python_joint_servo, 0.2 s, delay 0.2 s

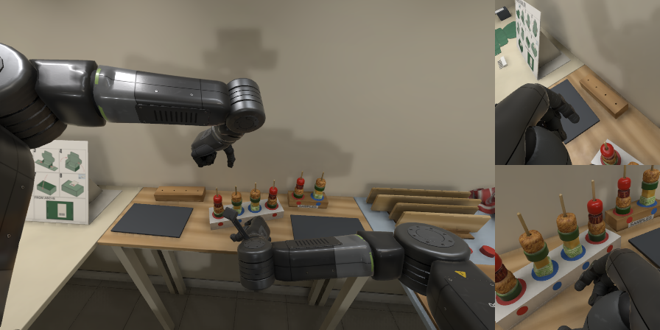R joints 76 11 -98 110 -163 88 -26, 460 96 68, 39 59 -71, 83 -56 0, 30, tips 15 16 124, 15 78 126, 6 44 74, -10 40 66, -22 39 59. L joints 129 23 -113 97 88 -102 151, 508 166 280, 34 -5 -94, -15 -99 0, 36, tips 15 -12 124, 15 -82 126, 6 -44 74, -10 -40 66, -22 -39 59. Torso joints 335. Base. Camera 89 15 548, 83 14 -54, 16 -99 0
right.servo_j([1.328, 0.197, -1.712, 1.926, -2.843, 1.544, -0.457])
right.gripper.move(0.030)
right.move_thumb(0.015, 0.016, 0.124)
right.move_index(0.015, 0.078, 0.126)
right.move_middle(0.006, 0.044, 0.074)
right.move_ring(-0.010, 0.040, 0.066)
right.move_little(-0.022, 0.039, 0.059)
left.servo_j([2.243, 0.407, -1.979, 1.695, 1.533, -1.785, 2.632])
left.gripper.move(0.036)
left.move_thumb(0.015, -0.012, 0.124)
left.move_index(0.015, -0.082, 0.126)
left.move_middle(0.006, -0.044, 0.074)
left.move_ring(-0.010, -0.040, 0.066)
left.move_little(-0.022, -0.039, 0.059)
torso.move(0.335)
base.move(0.000, 0.000, 0.000)

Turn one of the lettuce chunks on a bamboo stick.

right.servo_j([1.384, -0.039, -1.869, 1.655, -2.863, 1.603, -0.089])
right.move_ring(-0.010, 0.040, 0.065)
left.servo_j([2.241, 0.407, -1.980, 1.695, 1.532, -1.783, 2.633])
left.gripper.move(0.037)
left.move_thumb(0.015, -0.011, 0.124)
left.move_little(-0.021, -0.039, 0.059)
torso.move(0.336)
